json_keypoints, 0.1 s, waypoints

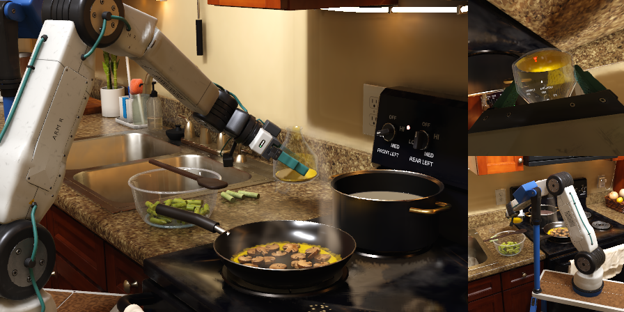R 641 558 119, 78 25 -58, -31 95 -1, 102. Camera 881 -1125 559, -22 95 -24, 98 22 -2
{"arm": {"points": [547.9, 528.6, 188.4, 660.1, 500.7, 119.7, 622.1, 616.1, 118.2]}}

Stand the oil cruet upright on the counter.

{"arm": {"points": [593.9, 565.6, 154.2, 705.7, 567.4, 83.5, 647.8, 662.8, 82.4]}}
